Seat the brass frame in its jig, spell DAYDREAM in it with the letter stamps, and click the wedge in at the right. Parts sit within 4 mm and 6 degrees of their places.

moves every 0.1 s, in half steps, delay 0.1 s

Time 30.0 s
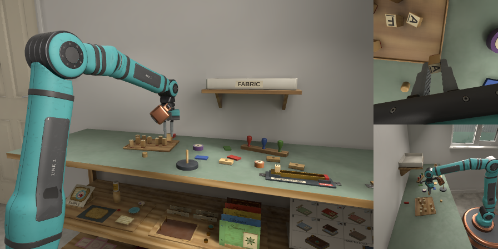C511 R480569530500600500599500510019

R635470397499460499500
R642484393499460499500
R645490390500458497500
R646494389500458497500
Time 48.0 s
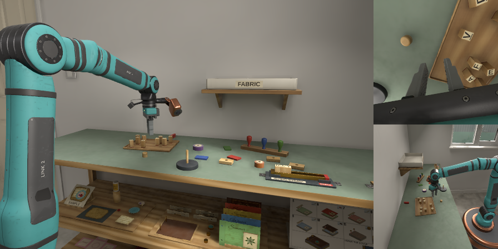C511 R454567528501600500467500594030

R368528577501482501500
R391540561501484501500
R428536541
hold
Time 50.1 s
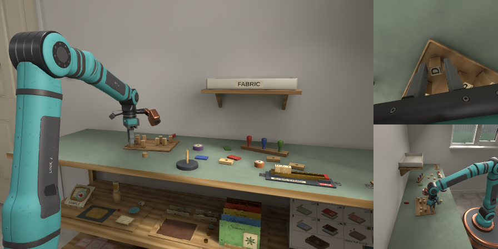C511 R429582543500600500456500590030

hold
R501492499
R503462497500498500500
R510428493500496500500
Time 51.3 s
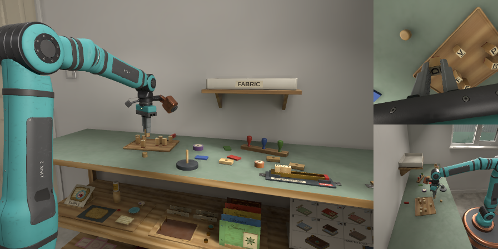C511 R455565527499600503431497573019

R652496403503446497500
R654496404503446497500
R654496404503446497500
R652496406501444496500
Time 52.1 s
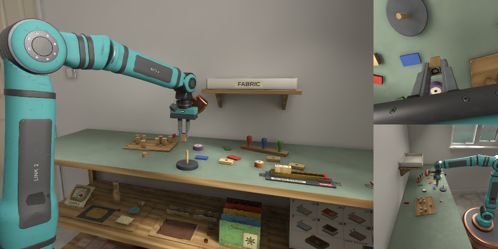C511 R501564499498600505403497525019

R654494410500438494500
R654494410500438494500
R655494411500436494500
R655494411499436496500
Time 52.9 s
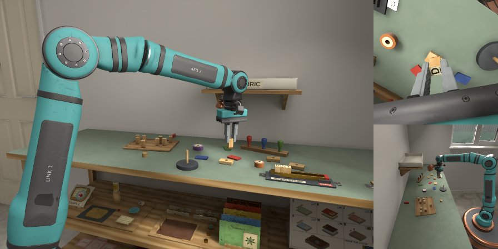C511 R547563473498600505408500461019

R656496413496432496500
R658496411496432496500
R656500413496430496500
R655504411497430497500
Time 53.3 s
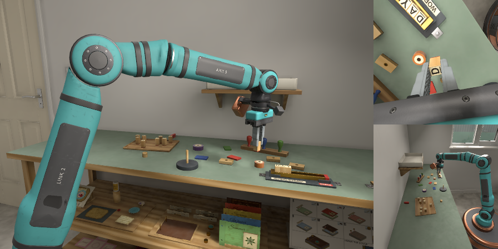C511 R570563460499600503427501432019

R651518413497430497500
R640536419496432499500
R600564439496446499500
R554582463496462499500
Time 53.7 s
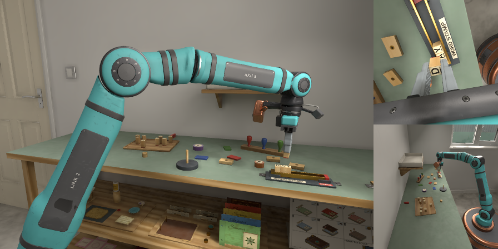C511 R592566447499600501456501410019

R517570483
hold
hold
hold
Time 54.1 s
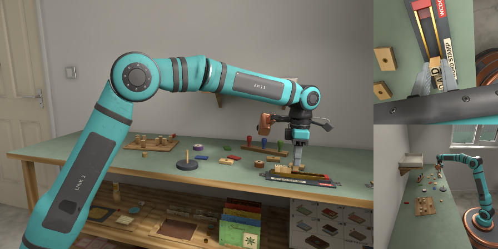C511 R597576444500600500467500406019

hold
R499498499
hold
R497500500501498499500
R496504499
R496508499
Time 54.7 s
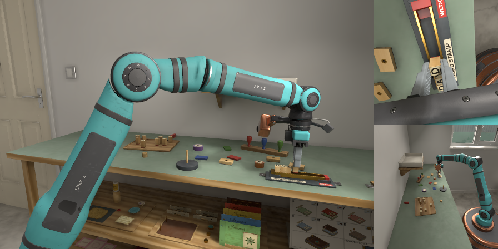C511 R597576444500600500467500406019

R496512499
R496516499
R494518500
R494520500
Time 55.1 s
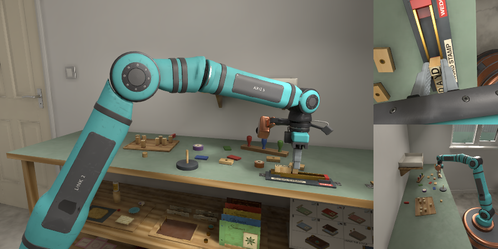C511 R596578444500600500468500405019

R497518500
R499512499
R499506499
hold
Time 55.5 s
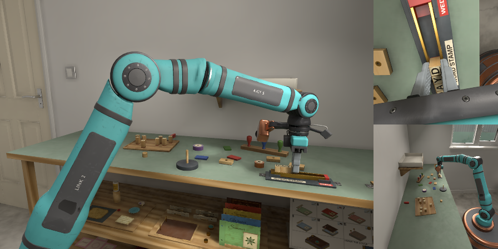C511 R596582445500600500468500405019

hold
R499498499500500500511
hold
hold
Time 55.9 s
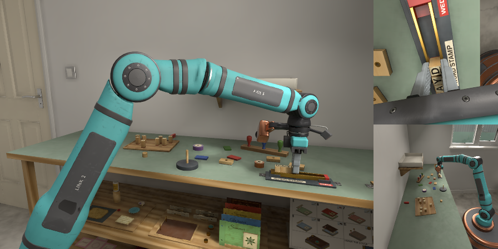C511 R596582444500600500468500405029

hold
R494492500
R489464506
R475434517
R442420541500502497500
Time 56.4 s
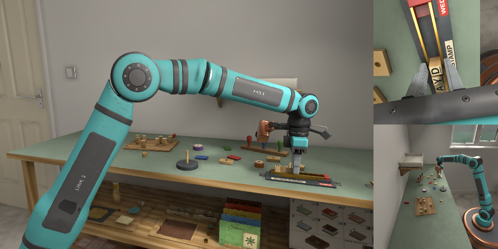C511 R596582445500600500468500405030

R408426567501504496500
R379446588501506496500
R365464600503506494500
R358478604501506496500
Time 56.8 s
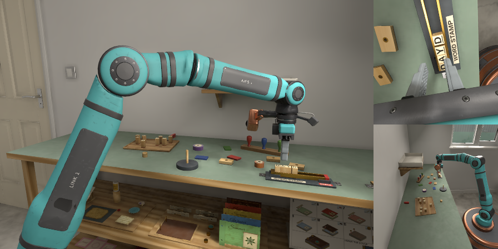C511 R586571453502600500466501406030

R355486604503508494500
R354490606503508497500
R354492606503510497500
R355492607503510497500
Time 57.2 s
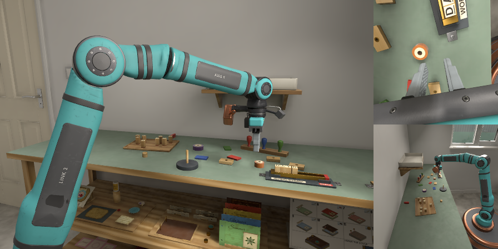C511 R565569468504600501463502407030

R355494607503512497500
R355494610503512497500
R355496610504514499500
R355494610503516500500
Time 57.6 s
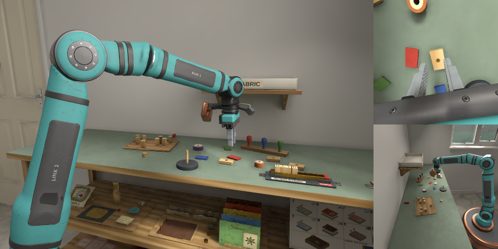C511 R544568485506600501458504410030

R355494610503518500500
R355496610503520500500
R355496610504522501500
R356496611503524503500
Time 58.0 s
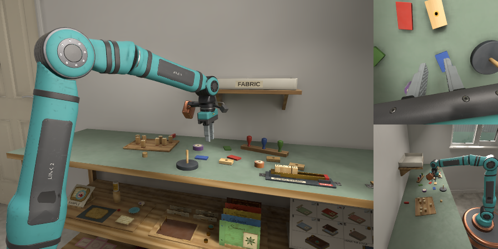C511 R523568501507600501450505414030

R356496614503526503500
R356496614501526504500
R356496614501528504500
R356496614501530504500
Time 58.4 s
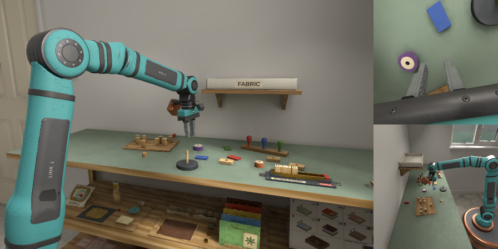C511 R503568518507600501439505421030

R356496614501532504500
R358498615503532506500
R358498615503532506500
R358500615501534507500
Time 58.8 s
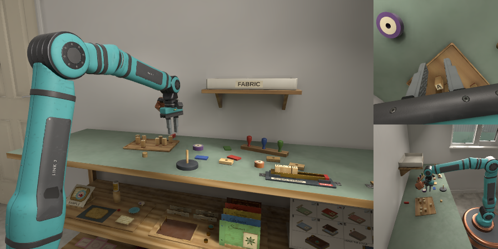C511 R482567535505600501428504431030

R358502615500534506500
R358506615500534506500
R361512613500534506500
R376526600500530506500
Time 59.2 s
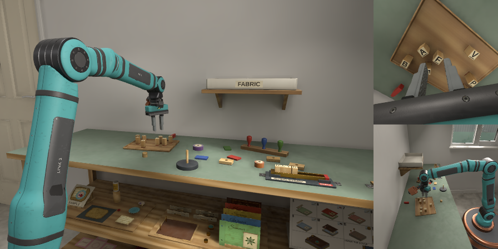C511 R461568552503600500417502445030

R397538581500526506500
R432534554
R462522530
R483508511501504501500
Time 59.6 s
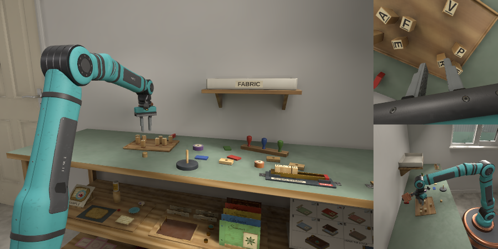C511 R445573566501600499410500457030

hold
hold
hold
R496518499500492500497
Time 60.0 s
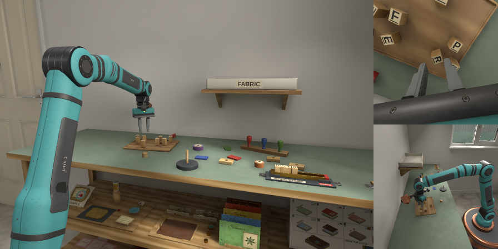C511 R443574568500600500409500459030

R493536499500484500500
R493550499500482500500
R496548499
R499534499
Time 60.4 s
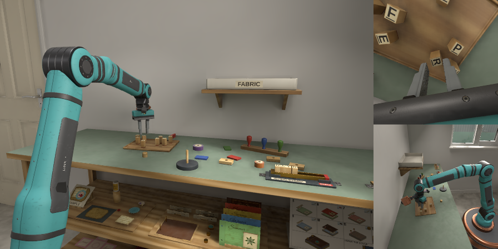C511 R442578568500600500411500454027

hold
hold
hold
hold
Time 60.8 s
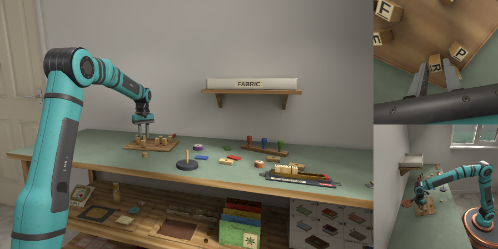C511 R442582568500600500413500451027

R500498497500500500473
hold
hold
hold
